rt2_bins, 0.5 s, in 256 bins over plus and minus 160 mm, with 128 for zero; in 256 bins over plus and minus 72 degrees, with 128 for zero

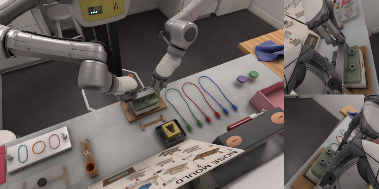R 592 -72 115, -3 0 -100, -10 100 0, 21, tips 15 31 134, 26 69 135, 7 69 135, -11 45 62. L 590 79 115, 0 1 -100, -50 87 1, 21, tips 15 -32 134, 26 -69 136, 6 -68 135, -11 -44 63. Base. Camera 1002 -200 716, -53 26 -81, 42 91 1

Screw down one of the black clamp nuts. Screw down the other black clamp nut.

0 128 128 128 128 128 71 239 128 127 128 128 128 128 128 128 128 128 130 127 129 128 128 128 128 72 240 128 128 127 128 128 128 128 128 128 128 126 126 128 128 128
